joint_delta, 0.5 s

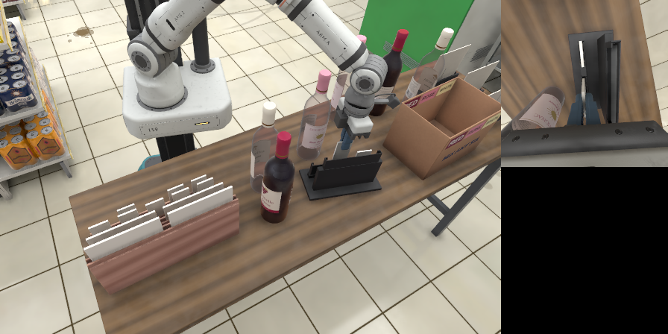R joints -53 38 86 0 57 -36, 427 479 137, 0 -1 -100, 100 -2 0, 4. Torso joints 434. Camera 1011 76 822, -62 15 -77, 21 98 2

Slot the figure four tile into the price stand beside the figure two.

R502506499500494498496
